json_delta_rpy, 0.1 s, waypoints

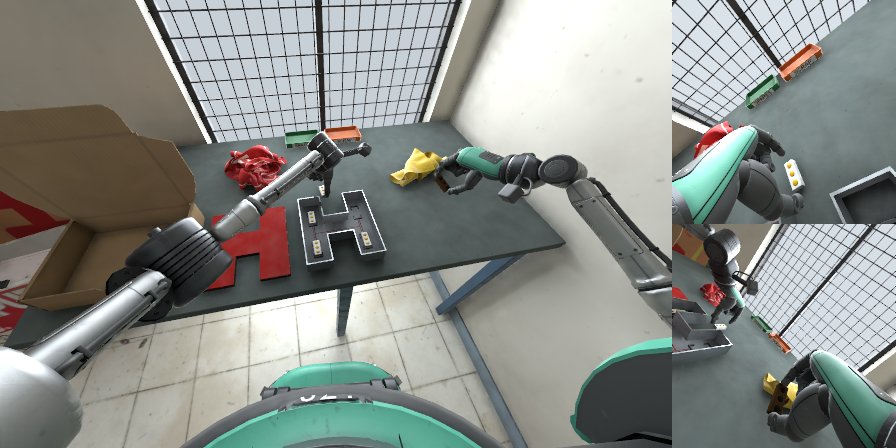R 546 -319 130, 33 21 -92, 78 48 39, 25, tips 14 18 124, 15 71 125, 6 45 63, -10 43 56, -22 41 50. L 652 -8 36, 0 0 -100, -98 -21 0, 38, tips 15 -11 125, 15 -84 126, 6 -43 75, -10 -40 66, -21 -39 60. Base. Head -4 46. Camera 128 -6 520, 61 -5 -79, -7 -100 1

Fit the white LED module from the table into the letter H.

{"right": {"rotation": {"roll": -0.2, "pitch": 0.2, "yaw": -0.6}, "grip": 0.10, "thumb": {"thumb_x": 2.0, "thumb_y": 21.4, "thumb_z": -4.5}, "index": {"index_x": 3.2, "index_y": -21.4, "index_z": -5.9}, "middle": {"middle_x": 0.0, "middle_y": 0.0, "middle_z": -0.1}, "ring": {"ring_x": -0.1, "ring_y": -0.7, "ring_z": 0.6}, "little": {"little_x": 0.4, "little_y": 0.0, "little_z": 0.4}}, "left": {"position": {"x": 1.1, "y": -1.2, "z": -12.4}, "rotation": {"roll": 0.0, "pitch": -0.1, "yaw": 0.0}, "grip": 0.39, "thumb": {"thumb_x": 0.0, "thumb_y": 0.1, "thumb_z": 0.0}, "index": {"index_x": 0.2, "index_y": 0.8, "index_z": 0.0}, "middle": {"middle_x": 0.0, "middle_y": 0.0, "middle_z": -0.7}, "ring": {"ring_x": 0.5, "ring_y": 0.3, "ring_z": 0.8}, "little": {"little_x": -0.2, "little_y": -0.2, "little_z": 0.4}}, "base": {"forward": 0.1, "left": 0.2, "turn_left": 0.0}, "head": {"pan": 0.2, "tilt": -0.1}}
